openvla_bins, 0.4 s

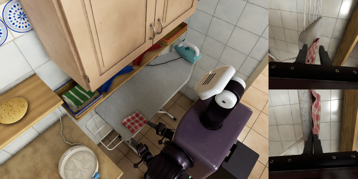R 107 246 1369, -82 -39 43, -10 -63 -77, 3. L -8 347 1264, -58 -48 65, -20 -70 -69, 30. Base. Camera 2140, -2 -58 -81

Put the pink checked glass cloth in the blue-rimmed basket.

133 127 128 128 128 128 0 132 130 131 130 126 132 70 128 128 128
